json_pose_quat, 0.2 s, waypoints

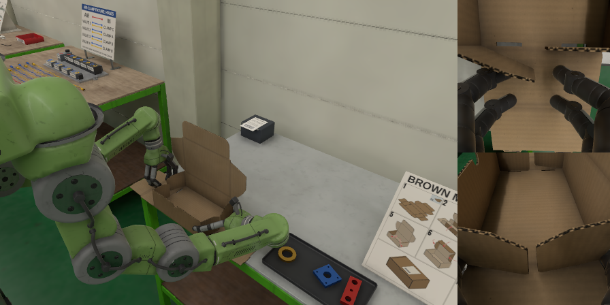R 506 -97 827, 0 91 -42, 100 -1 0, 126, tips 19 -84 138, 18 82 139, -18 81 141, -18 -84 140. L 512 171 837, 1 -19 -98, -100 0 -1, 40, tips 19 27 147, 18 -29 147, -18 -27 147, -18 27 147. Base. Camera -73 -672 1614, 63 56 -54, 67 -75 0
{"right": {"position": [0.506, -0.097, 0.827], "rotation": [0.380, -0.598, -0.594, -0.381], "gripper": 0.126, "thumb": [0.019, -0.084, 0.138], "index": [0.018, 0.082, 0.139], "middle": [-0.018, 0.081, 0.141], "ring": [-0.018, -0.084, 0.140]}, "left": {"position": [0.512, 0.171, 0.837], "rotation": [0.065, 0.704, -0.703, 0.072], "gripper": 0.040, "thumb": [0.019, 0.027, 0.147], "index": [0.018, -0.029, 0.147], "middle": [-0.018, -0.027, 0.147], "ring": [-0.018, 0.027, 0.147]}, "base": [0.000, 0.000, 0.000]}

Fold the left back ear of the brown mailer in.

{"right": {"position": [0.506, -0.097, 0.825], "rotation": [0.380, -0.599, -0.593, -0.382], "thumb": [0.018, -0.072, 0.143], "index": [0.018, 0.062, 0.146], "middle": [-0.018, 0.025, 0.148], "ring": [-0.018, -0.025, 0.148]}, "left": {"position": [0.505, 0.151, 0.839], "rotation": [0.051, 0.706, -0.704, 0.051], "gripper": 0.038, "index": [0.018, -0.026, 0.146], "middle": [-0.018, -0.028, 0.147]}}
